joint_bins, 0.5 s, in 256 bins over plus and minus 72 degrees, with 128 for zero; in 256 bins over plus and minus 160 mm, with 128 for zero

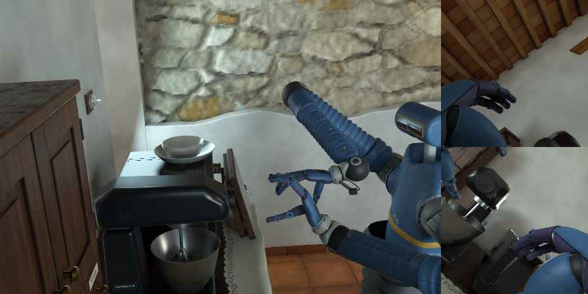R joints 130 15 -97 135 52 -102 118, 493 106 222, 63 2 -77, 77 0 63, 116, tips 15 -27 139, 23 110 143, 6 111 142, -11 111 138. L joints -42 108 44 142 -45 -70 124, 595 277 317, 98 -19 10, 10 0 -100, 116, tips 15 27 139, 23 -111 142, 6 -111 142, -11 -112 138. Torso joints 429. Camera 750 1603 932, -1 -95 -32, -100 3 -5

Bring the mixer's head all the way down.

128 128 128 128 128 128 128 255 128 128 128 128 128 128 128 128 128 128 128 128 128 128 128 128 128 128 128 255 128 128 128 128 128 128 128 128 128 128 128 128 128
